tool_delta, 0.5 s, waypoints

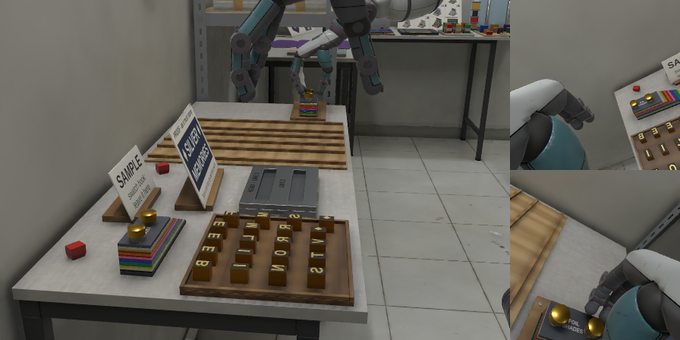R 160 331 1634, -1 100 1, -95 -1 32, 33, tips 22 30 153, 34 84 154, 9 84 154. L 62 123 644, 0 100 0, 100 0 5, 119, tips 22 14 152, 30 -130 154, 6 -130 154. Base. Camera 415, 0 34 94, 100 0 0

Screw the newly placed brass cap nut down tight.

R499501499499501436489t500507499i499498500m500498500 L500500501500500500500 B500500500
